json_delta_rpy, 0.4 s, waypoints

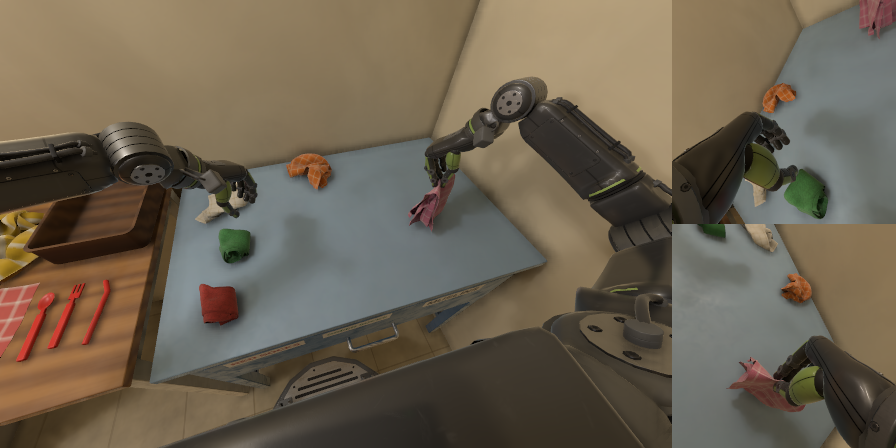R 459 -385 975, -16 -11 -98, 79 58 -20, 0, tips 15 35 125, 22 49 125, 4 49 126, -13 47 122, -28 48 110. L 492 91 988, 0 0 -100, -77 64 1, 33, tips 15 -23 124, 21 -71 125, 4 -71 125, -12 -71 121, -28 -74 109. Base. Head -15 52. Camera 95 -21 1374, 59 -16 -79, -26 -97 0

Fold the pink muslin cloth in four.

{"right": {"position": {"x": 18.6, "y": -46.4, "z": -10.0}, "rotation": {"roll": 0.6, "pitch": -1.2, "yaw": -15.0}, "thumb": {"thumb_x": 6.4, "thumb_y": 44.9, "thumb_z": -26.4}, "index": {"index_x": -4.1, "index_y": -25.5, "index_z": -14.2}, "middle": {"middle_x": 0.5, "middle_y": -13.6, "middle_z": -7.8}, "ring": {"ring_x": 0.0, "ring_y": 0.5, "ring_z": -0.1}, "little": {"little_x": 0.1, "little_y": 0.0, "little_z": 0.0}}, "left": {"position": {"x": 0.1, "y": 0.9, "z": -0.3}, "thumb": {"thumb_x": -0.1, "thumb_y": 0.7, "thumb_z": 0.1}, "index": {"index_x": 0.0, "index_y": -0.4, "index_z": 0.1}, "middle": {"middle_x": 0.0, "middle_y": 0.1, "middle_z": 0.0}, "little": {"little_x": 0.6, "little_y": -0.4, "little_z": -0.1}}, "base": {"forward": 0.3, "left": -0.3, "turn_left": 0.0}, "head": {"pan": -0.1, "tilt": 0.0}}
